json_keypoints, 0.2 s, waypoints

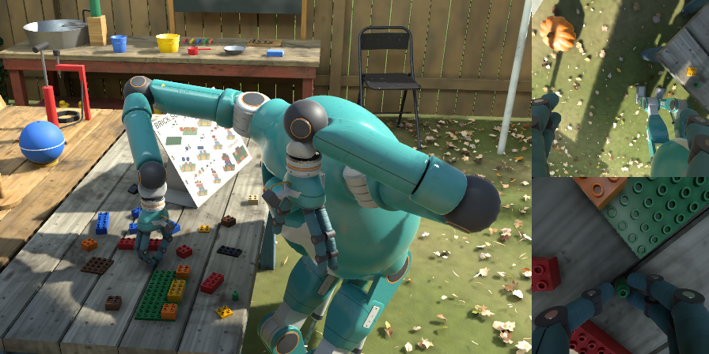R 414 -211 23, 7 2 -100, 97 24 7, 13, tips 0 -16 145, 12 16 146, -12 14 146. L 355 339 325, 0 0 -100, 0 -100 0, 126, tips 0 75 145, 12 -74 147, -12 -74 147. Base. Camera 915 1045 887, -51 -75 -43, -83 56 0
{"right": {"points": [406.0, -212.7, 143.0, 398.0, -214.6, 22.1, 430.4, -206.7, 24.5], "thumb": [0.0, -15.6, 145.1], "index": [11.5, 15.7, 146.1], "middle": [-11.5, 14.3, 146.3]}, "left": {"points": [354.7, 339.4, 445.4, 354.8, 266.3, 325.4, 354.5, 412.4, 325.3], "thumb": [0.0, 75.1, 145.4], "index": [11.5, -74.1, 146.5], "middle": [-11.5, -74.1, 146.5]}, "base": [0.0, 0.0, 0.000]}

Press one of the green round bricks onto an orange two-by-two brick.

{"right": {"points": [406.0, -212.7, 143.0, 401.5, -213.8, 22.4, 426.9, -207.6, 24.2], "thumb": [0.0, -11.6, 145.1], "index": [11.5, 11.7, 146.1], "middle": [-11.5, 10.3, 146.3]}, "base": [-0.2, 0.1, 0.000]}
